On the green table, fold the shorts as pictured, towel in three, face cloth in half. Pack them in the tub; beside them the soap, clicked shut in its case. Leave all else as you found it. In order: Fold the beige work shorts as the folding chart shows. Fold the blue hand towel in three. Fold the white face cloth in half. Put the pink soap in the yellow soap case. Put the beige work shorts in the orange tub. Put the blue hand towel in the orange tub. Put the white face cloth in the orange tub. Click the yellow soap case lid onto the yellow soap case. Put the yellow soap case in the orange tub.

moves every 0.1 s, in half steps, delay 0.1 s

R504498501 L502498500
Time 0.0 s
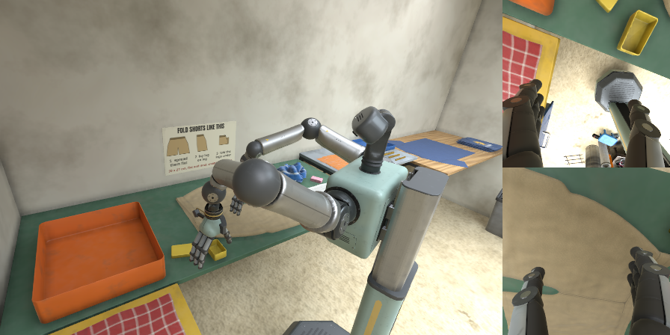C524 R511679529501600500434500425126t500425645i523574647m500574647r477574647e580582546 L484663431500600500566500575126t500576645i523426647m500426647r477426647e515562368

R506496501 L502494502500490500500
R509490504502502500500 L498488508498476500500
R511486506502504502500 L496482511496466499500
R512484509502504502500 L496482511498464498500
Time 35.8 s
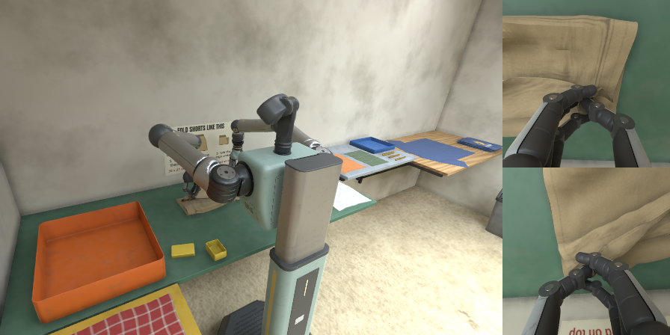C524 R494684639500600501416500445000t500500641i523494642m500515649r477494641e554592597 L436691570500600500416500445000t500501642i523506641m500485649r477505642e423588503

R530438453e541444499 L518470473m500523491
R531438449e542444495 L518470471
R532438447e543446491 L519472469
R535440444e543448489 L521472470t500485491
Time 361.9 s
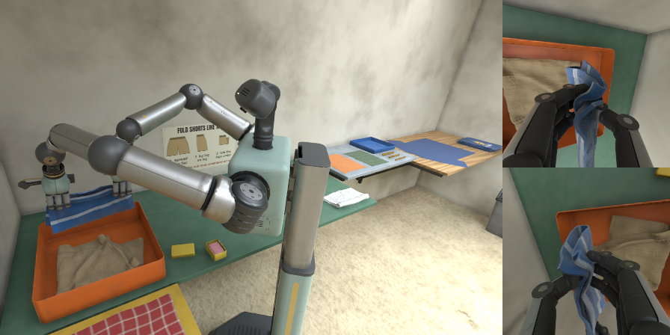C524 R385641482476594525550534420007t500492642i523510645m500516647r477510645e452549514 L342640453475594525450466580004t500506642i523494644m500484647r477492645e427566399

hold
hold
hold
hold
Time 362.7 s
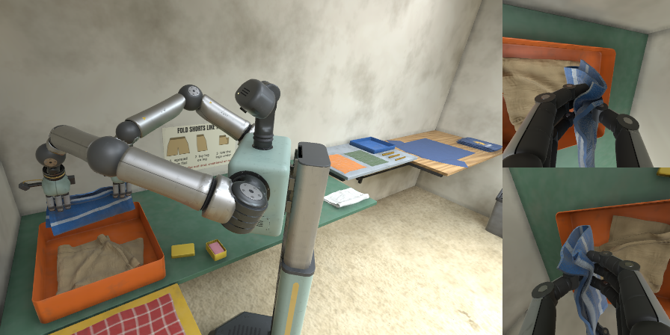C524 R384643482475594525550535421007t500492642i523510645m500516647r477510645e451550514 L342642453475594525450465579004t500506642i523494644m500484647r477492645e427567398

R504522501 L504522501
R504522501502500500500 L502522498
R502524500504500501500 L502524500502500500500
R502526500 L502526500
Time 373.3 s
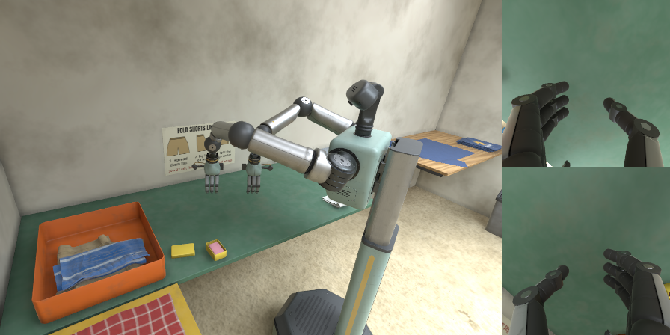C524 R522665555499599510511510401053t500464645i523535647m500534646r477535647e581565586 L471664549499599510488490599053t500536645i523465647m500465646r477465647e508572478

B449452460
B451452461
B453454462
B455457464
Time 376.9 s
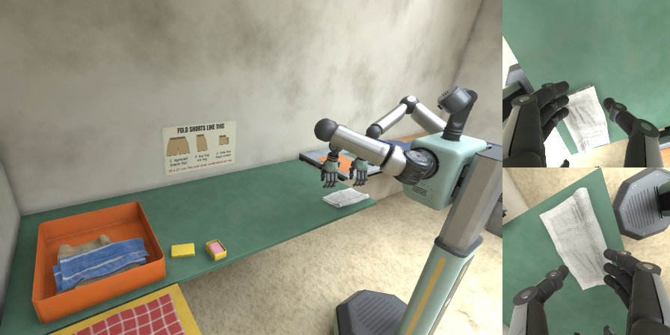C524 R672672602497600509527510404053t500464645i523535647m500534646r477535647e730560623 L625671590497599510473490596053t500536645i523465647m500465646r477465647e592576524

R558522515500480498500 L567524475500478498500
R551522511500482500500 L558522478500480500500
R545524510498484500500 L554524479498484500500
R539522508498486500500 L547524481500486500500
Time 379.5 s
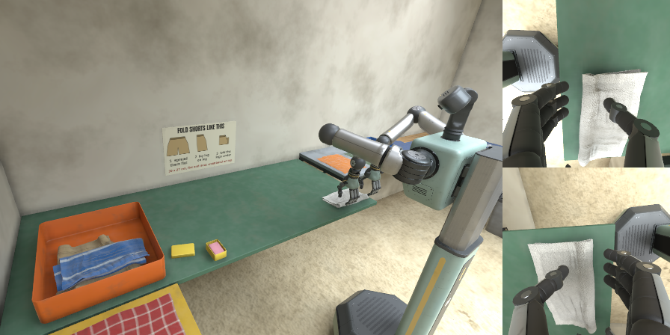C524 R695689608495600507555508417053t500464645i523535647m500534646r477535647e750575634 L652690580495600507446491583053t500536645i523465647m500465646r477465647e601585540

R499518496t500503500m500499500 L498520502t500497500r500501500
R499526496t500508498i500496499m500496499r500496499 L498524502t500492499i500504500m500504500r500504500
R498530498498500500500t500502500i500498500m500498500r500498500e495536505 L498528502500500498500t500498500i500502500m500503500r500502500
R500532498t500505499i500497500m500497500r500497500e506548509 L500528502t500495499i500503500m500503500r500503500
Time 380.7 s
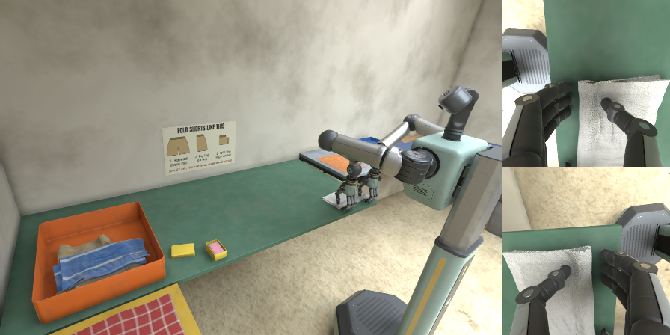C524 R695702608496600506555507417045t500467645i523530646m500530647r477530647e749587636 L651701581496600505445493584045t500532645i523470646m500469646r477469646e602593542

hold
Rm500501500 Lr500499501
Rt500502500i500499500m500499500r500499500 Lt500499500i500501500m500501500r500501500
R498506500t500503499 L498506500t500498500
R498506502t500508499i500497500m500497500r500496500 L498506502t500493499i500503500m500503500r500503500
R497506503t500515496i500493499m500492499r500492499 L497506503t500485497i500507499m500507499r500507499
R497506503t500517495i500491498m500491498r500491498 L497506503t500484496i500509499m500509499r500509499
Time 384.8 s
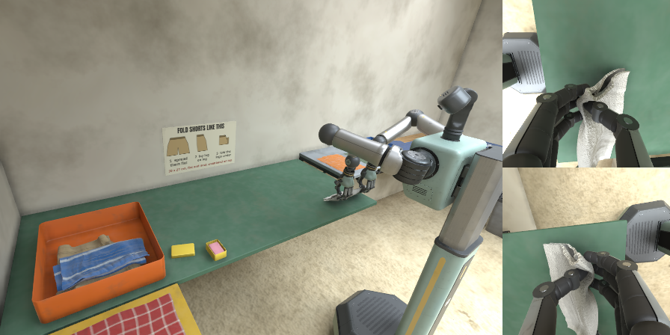C524 R691690613496600507551508415004t500494642i523505644m500515647r477507645e750580635 L648689587496600507449492585002t500505641i523496644m500485647r477494644e601585540

R493460503 L491462504502502502500i500505498m500516494r500506497
R493460505502502500500 L489460506t500485492
R491458504502504500500 L486460507502502502500r500507497
R487458503502504502500 L482458508502504502500m500517494
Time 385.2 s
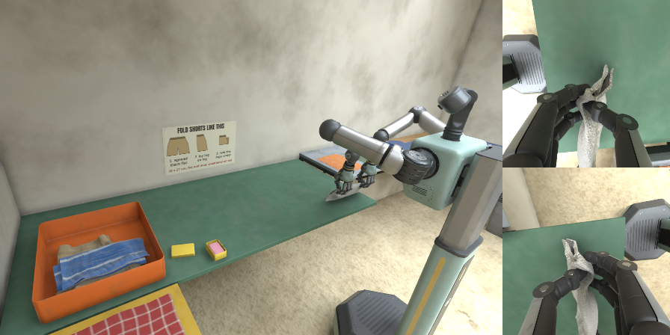C524 R689682613495600508550510414004t500494642i523505644m500515647r477507645e751575634 L646681588495600508450490586002t500504641i523497644m500485647r477495644e601580538

R487458505503504503500 L481458510502506502500
R485458505504506501500 L479458514503506503500
R483458504504508501500e490470490 L476458515503506503500i500505498
R478458506503508503500 L472458516503506503500e496472483
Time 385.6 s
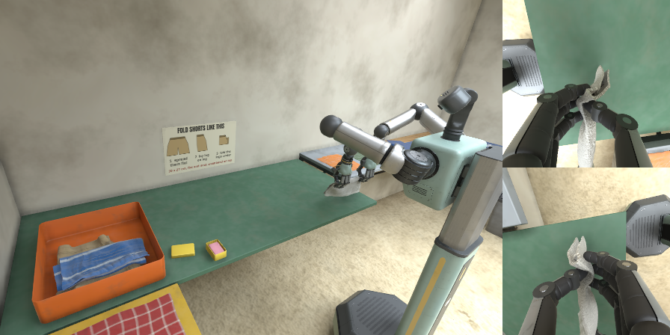C524 R686673615494599510546512412004t500494642i523505644m500515647r477507645e751570633 L641672591493599510454488588002t500505642i523497644m500485647r477495644e600575535

R476458505503508503500 L470460518503508503500e503460484
R476460507503510503500 L467462522503510503500e507454485
R474462507503510503500 L466462525503510503500e505466487
R472462506503512503500 L464462527503510503500e501480488
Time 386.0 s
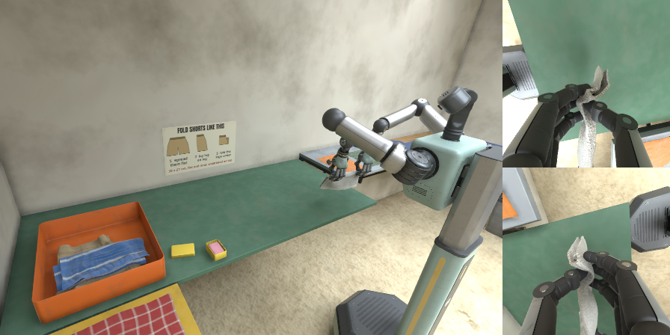C524 R680664617493599513540515410004t500494642i523505644m500515647r477507645e749564631 L634664596493599513460485590002t500505642i523497644m500485647r477495644e600566531

R470464508505512503500 L459466528503512503500e498486489
R468468507505514503500t500516492e473474482 L457468530505514503500
R468470507505516503500e472466478 L458470532505514503500
R465470509505516503500i500495498e472472480 L458472534505516503500
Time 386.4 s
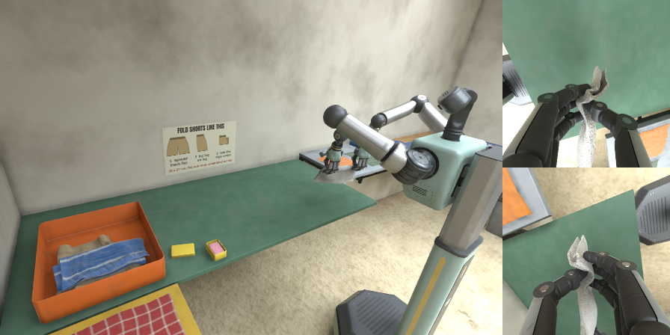C524 R673657619492598517531519407004t500494642i523505644m500515647r477507645e745559628 L625657603492598517469481593002t500505642i523498644m500485647r477495644e600562528

R465472509505516503500t500516491m500483494r500492496e469484483 L458472536505516503500
R465478509503516503500i500494498r500491496e466492485 L457476538505516503500
R465480509505518503500e466492485 L457480540505518503500e500508508
R465482509505518503500e464484478 L459482540505518503500e502512511
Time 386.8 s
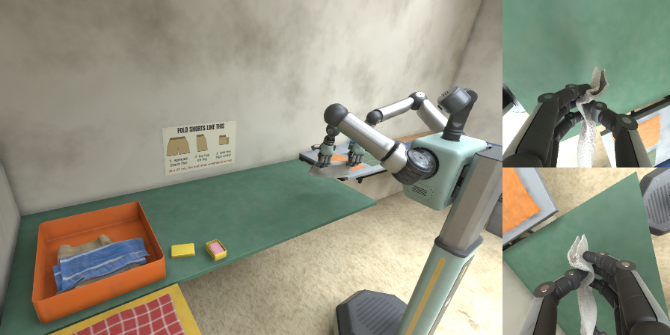C524 R665652621493597522519523404003t500494642i523504644m500515647r477507645e738554623 L616651612493597522481477596001t500504642i523498644m500485647r477496644e600561528

R465482509505518503500e461478471 L461484539505518503500
R467484509505518503500e463486474 L463486539505518503500
R469486510505518503500e463498480 L465488541505518503500
R471490510505518503500e463504482 L467490540505518503500
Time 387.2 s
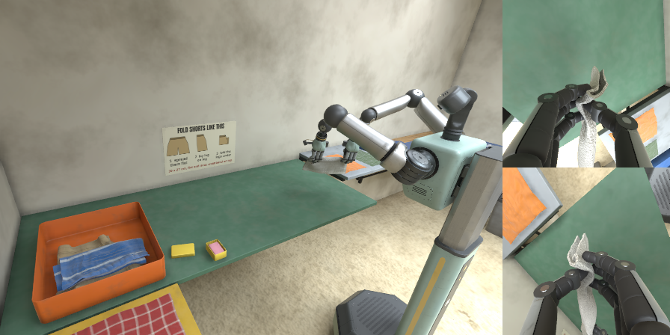C524 R657648624494596526505527404003t500494642i523503644m500515647r477506645e730550618 L607648621494596526495474596001t500504642i523498644m500485647r477496644e601562530

R471492510505518503500 L471490541505516503500
R471494510506518501500 L473492539506516501500
R475494511504516501500t500517491 L476494538506516501500
R478494509503516503500 L476496534504514501500
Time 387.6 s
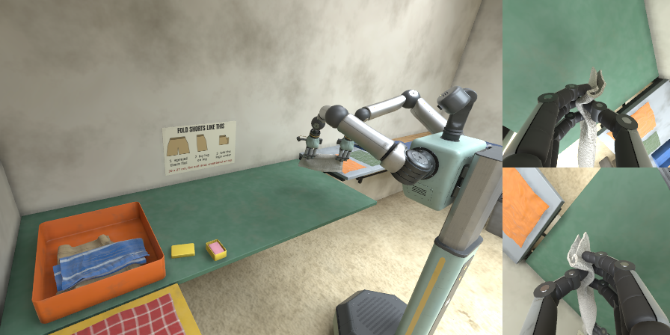C524 R650647627497595531492530405003t500494642i523503644m500515647r477506645e722551614 L600646630497595530508470595001t500504641i523498644m500485647r477496644e603563533

R480496508503514503500e468500479 L480494535504514501500
R482498508504514501500m500482493e465496472 L485496532504514501500
R482496506504512501500r500491496e469500475 L486498528504512501500
R484496507504512501500e473506482 L486498526504510501500
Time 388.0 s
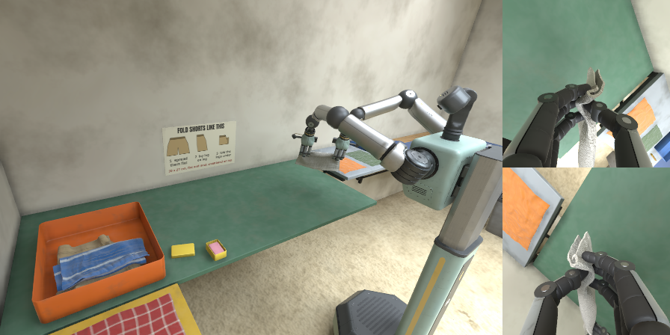C524 R646646629500594533482532407003t500495642i523503644m500515648r477506645e716551609 L596646638500594533518468593001t500504641i523498644m500485647r477496644e607565538

R488498508504510501500 L491498523504508501500
L497498512502506500500
L502498502
hold
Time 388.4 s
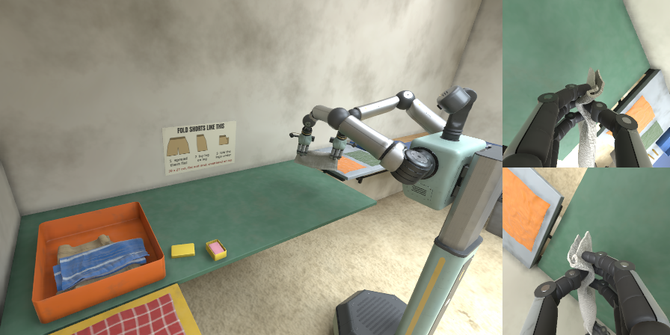C524 R643646630501594535477534409003t500495642i523503644m500515648r477506645e712552606 L594646642502594534523466591001t500504641i523498644m500485647r477496644e609567542

hold
hold
R502498498
hold
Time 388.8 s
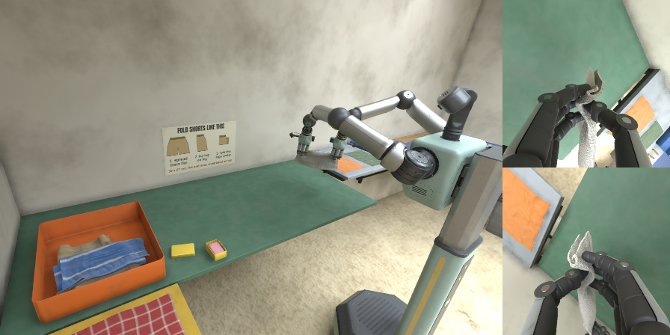C524 R643646630501594535477534409003t500495642i523503644m500515648r477506645e712552606 L594646642502594534523466591001t500504641i523498644m500485647r477496644e609567542

hold
B503503502
B507508506
B511513510
B515517514
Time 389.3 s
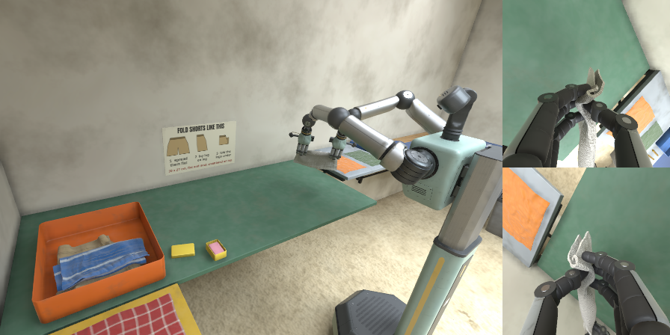C524 R641646630500594535478534409003t500495642i523503644m500515648r477506645e709551606 L592645641501594534523466591001t500504641i523498644m500485647r477496644e607567542

L495502497502500500500 B519521517
B523525520
B526529522
Ri500495497 B529532526
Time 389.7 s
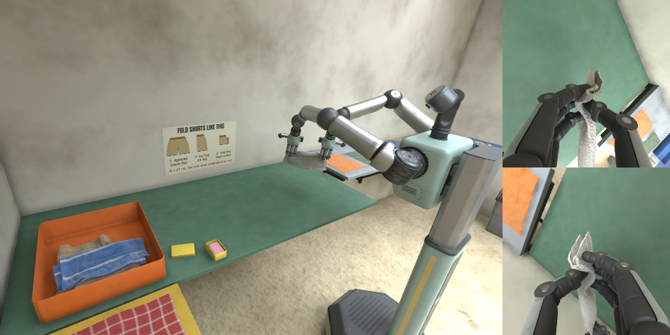C524 R622646627499594535483534408003t500495642i523503644m500515648r477506645e692552607 L572646635499594535518466592001t500504641i523498644m500485647r477496644e593567537

B532536529
L499498496 B535540531
B537543533
B539545536
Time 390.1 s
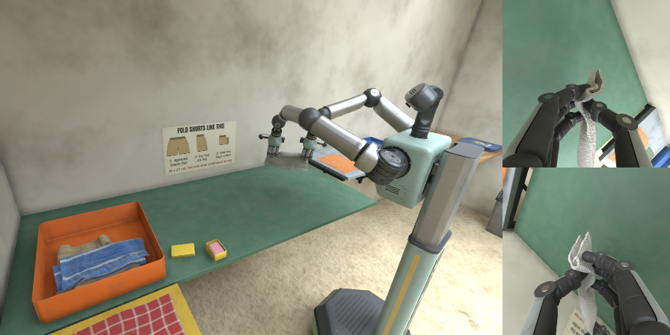C524 R592646620496594534490534406003t500495642i523503644m500515648r477506645e663552606 L541646624496594535510466593001t500504641i523498644m500485647r477496644e570567527

Li500504498 B541548538
B544551539
B545552540
B546553542
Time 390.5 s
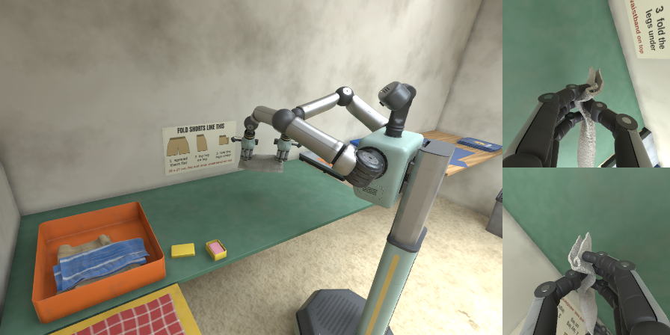C524 R552646606492594534501534406003t500495642i523503644m500515648r477505645e624552600 L501646605492594534500466594001t500504641i523498643m500485647r477496644e541567512

B547555543
B547556543
B547556544
Lt500485492 B548556545
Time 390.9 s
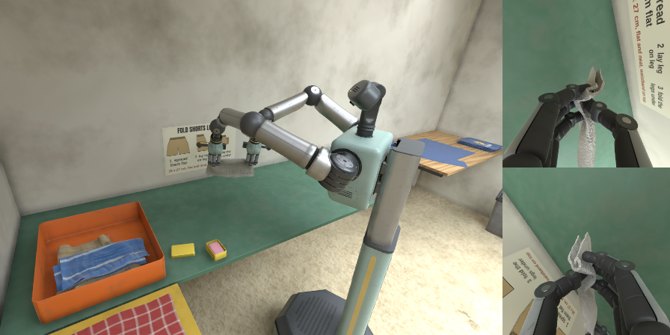C524 R508646585488594533513534407003t500495642i523503644m500515648r477505645e581551588 L458646577488594533488466593001t500504641i523499643m500485647r477496644e510567490

B549556544
B547555542
Lt500485491i500504498m500518493r500507497 B546554542
B545552541
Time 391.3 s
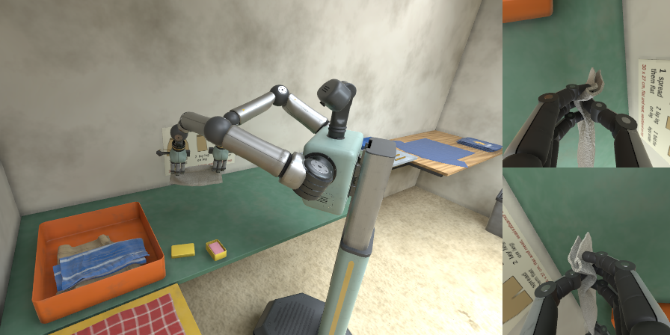C524 R467646558484594531525534409003t500495642i523503644m500515648r477505645e539551571 L419646543484594531475466591001t500504642i523499643m500485647r477496644e481567464

B544551540
B542549538
B540546536
B537543534
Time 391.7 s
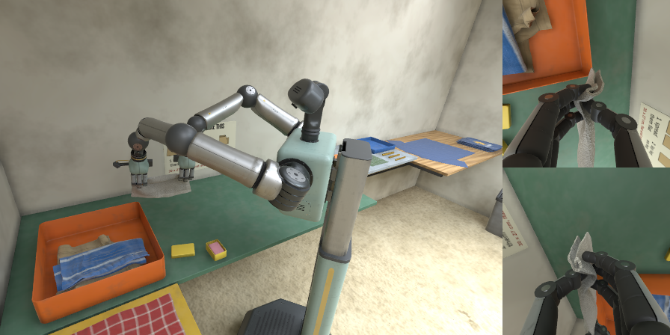C524 R433646528480594529536534413003t500495642i523503644m500515648r477505645e502551550 L387646507480594529464466587001t500504641i523499643m500485647r477496644e458567436

B535541532
B533537529
B530533526
B527530524
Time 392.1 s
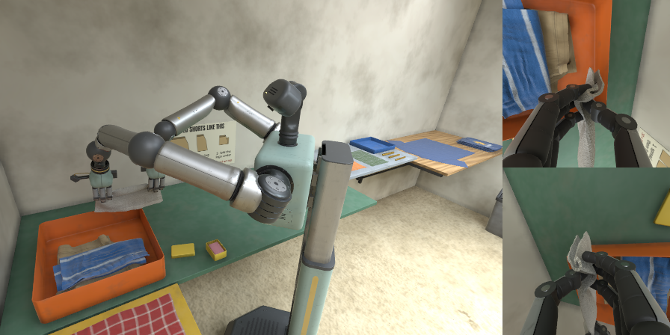C524 R408646501477594527544534417003t500495642i523503644m500515648r477505645e475551530 L364646476478594527456466583001t500503641i523499643m500485647r477496644e443567413

B523526521
B519522518
B516518514
B512513510
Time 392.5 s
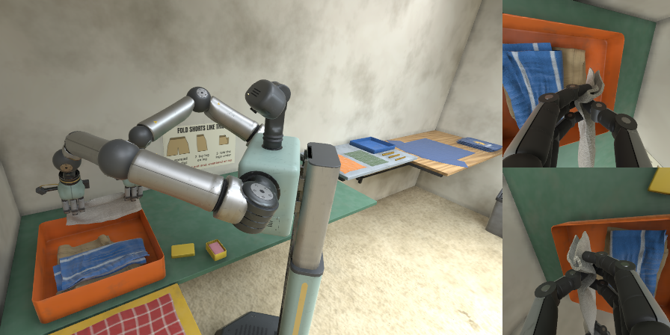C524 R393646482476594525550534420003t500495642i523503644m500515648r477505645e458551515 L351646454476594525451466580001t500503641i523499643m500485647r477496644e433567396

B509509507
B505505504
hold
hold
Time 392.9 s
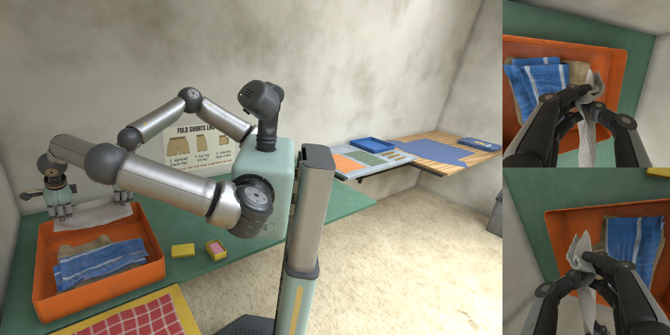C524 R388646475475594524551534421003t500495642i523503644m500515648r477505645e452551509 L346646446475594525449466579001t500503641i523499643m500485647r477496644e430567390

hold
hold
hold
hold
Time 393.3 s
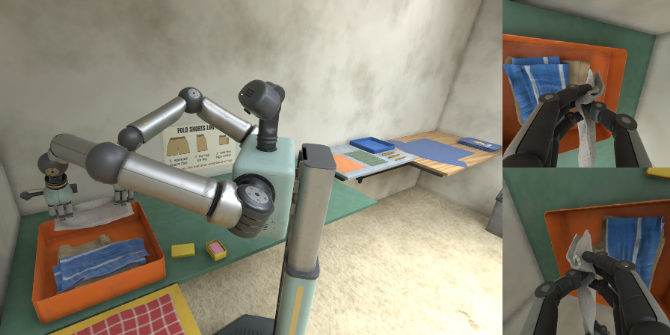C524 R388646475475594524551534421003t500495642i523503644m500515648r477505645e452551509 L347646447475594524449466579001t500503641i523499643m500485647r477496644e430567390

hold
hold
hold
L504498501
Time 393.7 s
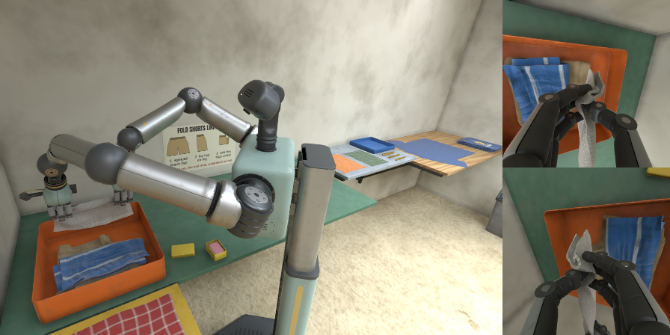C524 R388646475475594524551534421003t500495642i523503644m500515648r477505645e452552509 L346646447475594524449466579001t500503641i523499643m500485647r477496644e430567390

hold
hold
hold
hold
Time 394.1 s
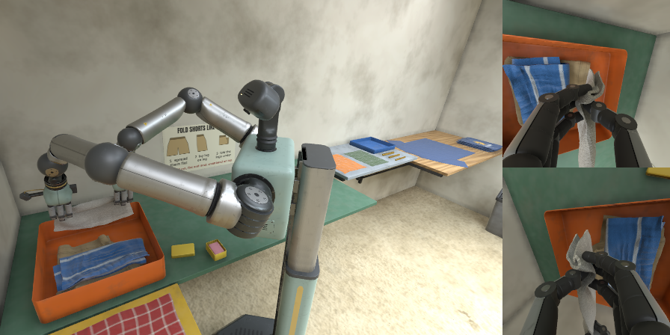C524 R388646475475594524551534421003t500495642i523503644m500515648r477505645e452552509 L346646447475594524449466579001t500503641i523499643m500485647r477496644e430567390

hold
hold
R501510506 L499506504
R498520510502502502500 L498512510502500500500
R497522514 L497518514503502503500
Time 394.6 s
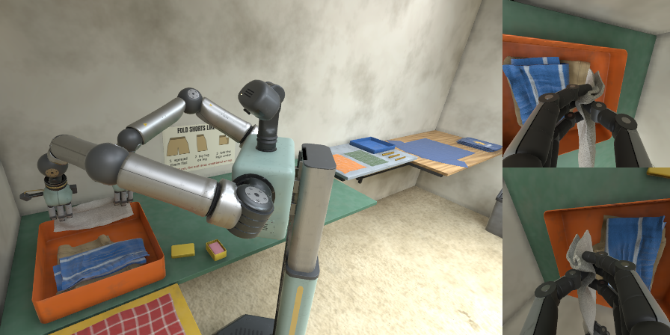C524 R388648476475594525551534421003t500495642i523503644m500515648r477505645e452552510 L346647447475594525449466579001t500503641i523499643m500485647r477496644e430567391

R497520512503502503500 L495518513
R499520512 L497518512
R500520510 L499520512502502500500
R500522510502500500500 L500520508
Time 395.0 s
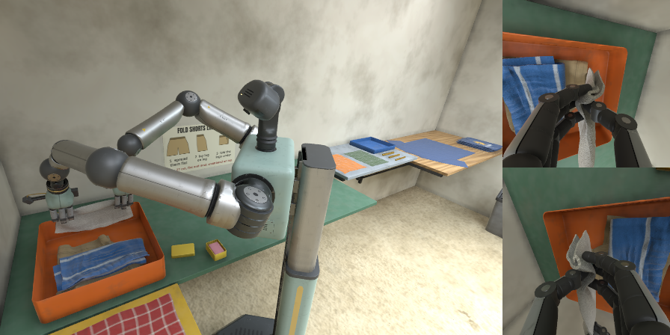C524 R387653478474593527550536421003t500495642i523503644m500515648r477505645e450555510 L345651450474593526450464579001t500503641i523499643m500485647r477496644e429571392

R503524507502502500500 L501522506502500502500
R503524503 L501526504502500502500
R503526503 L503526503
R503528503 L503526503
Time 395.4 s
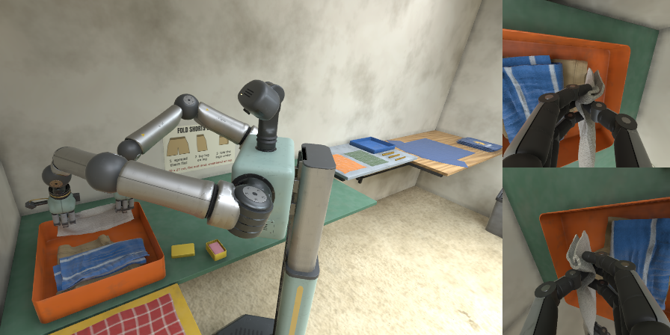C524 R386658479474593528549537421003t500495642i523503644m500515648r477505645e449558510 L344657451474592528451463579001t500503641i523499643m500485647r477496644e428574392

R503528503 L503528503
R504528501 L502528500500500500500
R504526499 L505526497
R508524491 L510524492
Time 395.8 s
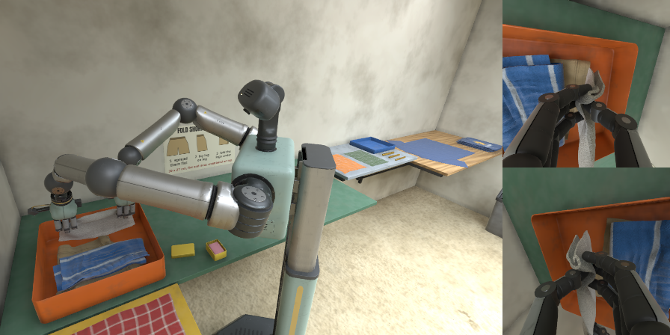C524 R387665479474593528549537421003t500495642i523503644m500515648r477504645e447562509 L344663452474592528451463579001t500503641i523499643m500485647r477496644e427578393

R514522484 L514522484
R517520479 L515518479
R517516479 L517516477500500498500
R519514478498500498500e497510477 L518514475
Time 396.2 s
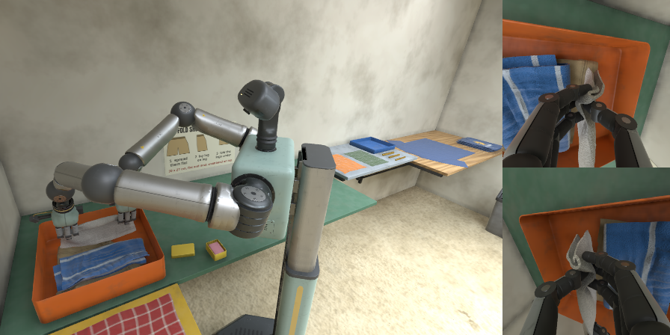C524 R389670476474593528549537421003t500495642i523503644m500515648r477504645e446565507 L347668448474593528451463579001t500503641i523499643m500485647r477496644e427579388

R519514478499500496500 L520514476499500496500
R519512478 L518512475
R519514478498500498500 L517514477498500498500
R517516479499500496500 L517514477498500498500
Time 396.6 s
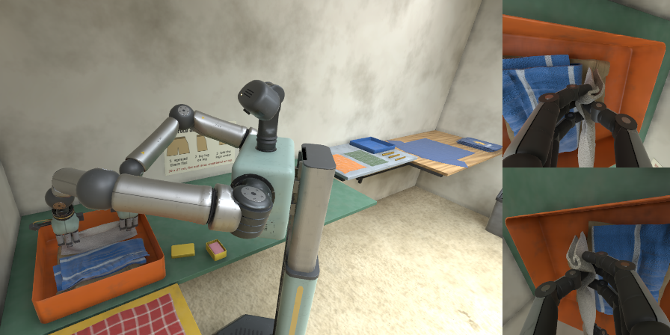C524 R392673470476593527550536421003t500495642i523503644m500515648r477504645e445567503 L350672443476593527450464579001t500503641i523499643m500485647r477496644e427580383

R517516479499500496500 L517516479499500496500
R519516479497500497500 L517516479499500496500
R518516481497500497500 L517516479497500497500
R516518483 L516516481497500497500
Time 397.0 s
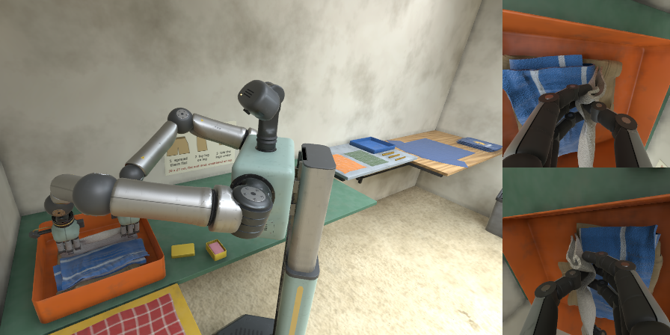C524 R396677465479594526550533420003t500495642i523503644m500515648r477504645e445570500 L353676438479594526450466580001t500503641i523499643m500485647r477496644e428581378

R516518483498498498500 L516518481497498495500
R516518483497498495500 L514518481497498495500
R514518483497500495500 L514518483497500497500
R514518484497500497500 L514518484497500497500
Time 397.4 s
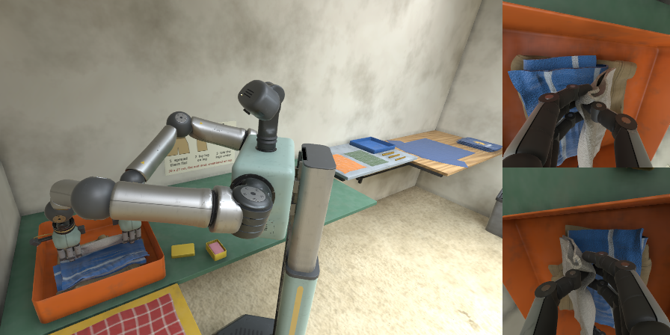C524 R398681461481595524552530420003t500495642i523503644m500516648r477504645e444573498 L356680433481595524448470580001t500503641i523499643m500485648r477496644e428582376

R514518484497500497500 L514516484497500495500
R514516484497500495500 L514514484497500495500
R514516484497500495500 L512514484497500495500
R513516486495500495500 L512516484497500495500
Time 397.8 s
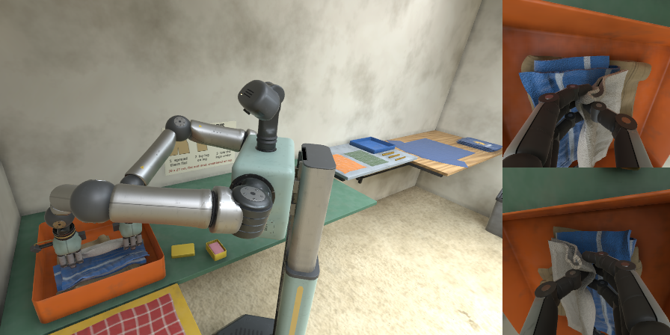C524 R401685457484596522552527419003t500495642i523503644m500516648r477504645e444576496 L359684430484596522448473581001t500503641i523499643m500485648r477496644e428583375

R513514486495500495500 L512514484497500495500
R513512488 L514512484497500497500
R513512486497500497500 L513510486497500497500
R513508486497500497500 L513508486497498497500e498516498
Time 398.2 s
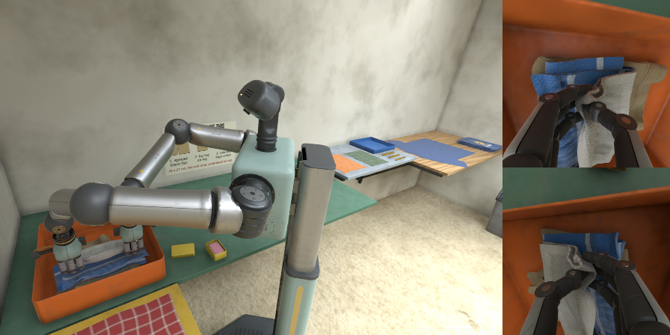C524 R403689454487597519553523419003t500496642i523503644m500516648r477504645e443579495 L361688426487597520447477582001t500503641i523499643m500485648r477496644e428585374

R513506488497500497500 L511506488496500499500e498516498
R508504493 L508502491496500499500e498512500
Le499504506
R503498503 L502498500
